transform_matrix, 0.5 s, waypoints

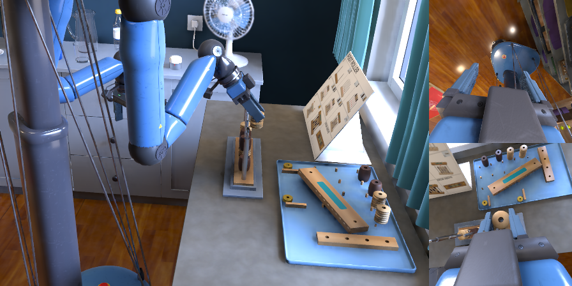R 438 -235 237, 48 -43 -76, -66 -75 1, 37. L 256 233 64, 0 0 -100, 10 -100 0, 94. Base. Camera -476 -1188 832, 55 69 -47, 80 -60 4
right matrix: 0.580 -0.656 0.483 0.438 -0.499 -0.755 -0.427 -0.235 0.644 0.007 -0.765 0.237; gripper: 0.037
left matrix: 0.995 0.100 0.001 0.256 0.100 -0.995 -0.004 0.233 0.001 0.004 -1.000 0.064; gripper: 0.094
base: 0.000 0.000 0.000

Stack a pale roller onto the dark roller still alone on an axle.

right matrix: 0.583 -0.654 0.483 0.439 -0.498 -0.757 -0.423 -0.200 0.642 0.006 -0.767 0.238; gripper: 0.000
left matrix: 0.995 0.100 0.002 0.256 0.100 -0.995 -0.004 0.233 0.001 0.004 -1.000 0.064
